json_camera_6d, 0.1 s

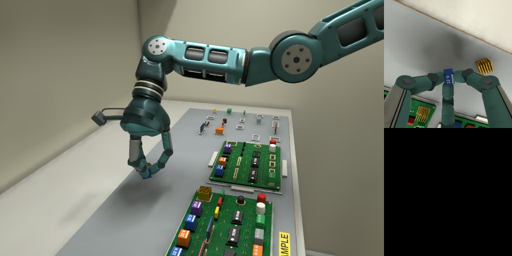R -95 88 627, -1 92 38, 40 -35 85, 10, tips 0 -14 151, 14 8 152, -8 5 150. Base. Camera 388, 0 -92 -38
{"arm": {"position": [-0.095, 0.088, 0.627], "rotation": [-0.918, -0.157, 0.363, 0.396, -0.351, 0.849], "gripper": 0.010, "thumb": [0.000, -0.014, 0.151], "index": [0.014, 0.008, 0.152], "middle": [-0.008, 0.005, 0.150]}, "base": [0.000, 0.000, 0.000]}

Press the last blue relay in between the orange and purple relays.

{"arm": {"position": [-0.088, 0.067, 0.629], "rotation": [-0.992, -0.078, 0.101, 0.123, -0.387, 0.914], "gripper": 0.000, "thumb": [0.000, -0.001, 0.144], "index": [-0.005, -0.003, 0.140], "middle": [0.004, -0.002, 0.142]}, "base": [0.000, 0.000, 0.000]}
